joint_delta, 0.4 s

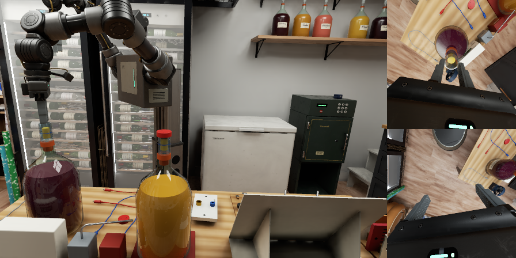R joints 152 3 -118 85 -78 63 163, 451 -75 650, 0 0 -100, 0 100 0, 110. L joints 125 34 -131 85 -72 30 125, 578 365 407, 0 0 -100, 18 98 0, 32. Torso joints 855. Base. Camera 648 1230 572, -61 -76 -25, -78 62 3

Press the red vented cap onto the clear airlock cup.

R501499501500500500501500 L541542501563479494508503 B500500500
